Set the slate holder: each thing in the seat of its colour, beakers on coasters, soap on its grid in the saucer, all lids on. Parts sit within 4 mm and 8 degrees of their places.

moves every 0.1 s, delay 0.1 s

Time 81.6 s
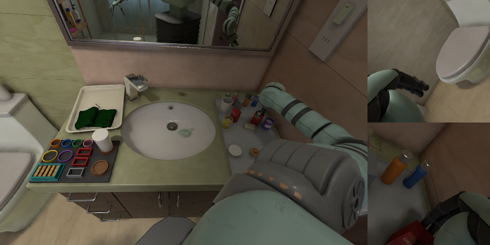C549 R602632386500600500568500573022t513522605i518556605m503557605e609579298 L379615234500600500597500476081t513510603i518411604m503410605e388516180 E454545

R500499498t500502500i500497500m500497500
Rt500504499i500498499m500499499
Rt500507498i500497499
hold
Ri500495499m500497500
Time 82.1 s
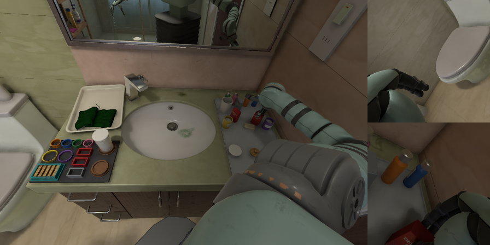C549 R602632386500600500568500573017t513525604i518554605m503555605e609579298 L379615234500600500597500476081t513510603i518411604m503410605e388516180 E454545

hold
R501496499
R500484499500497500500t501506499i499495499
R498471500500494500500
R494461501500489500500
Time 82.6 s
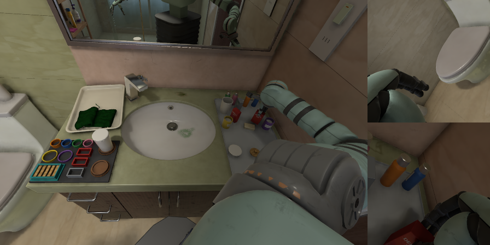C549 R602628386500600500566500575016t513525604i518553605m503554606e610578297 L379615234500600500597500476081t513510603i518411604m503410605e388516180 E454545

R489457501500484500500
R481459503500482500500
R474463505500481500500
R468470507500481500500
R462476507500482500500
